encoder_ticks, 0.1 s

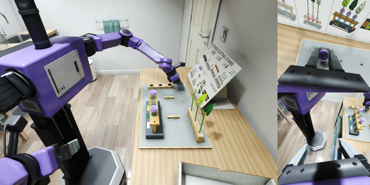R joints 119 93 72 109 96 129 -146, 345 -328 1107, -31 69 -66, 83 54 17, 94. L joints 85 69 72 89 44 50 43, 611 458 856, 55 17 -82, 29 -96 0, 33. Torso joints 766. Base. Camera 642 -479 1449, -29 77 -57, 95 31 -6
3404,3103,2866,3288,3139,3518,385,94,3010,2830,2867,3062,2549,2613,2542,33,766,0,0,2048

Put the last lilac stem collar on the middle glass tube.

3404,3103,2866,3288,3139,3518,385,94,3018,2835,2868,3069,2551,2620,2533,26,766,0,0,2048
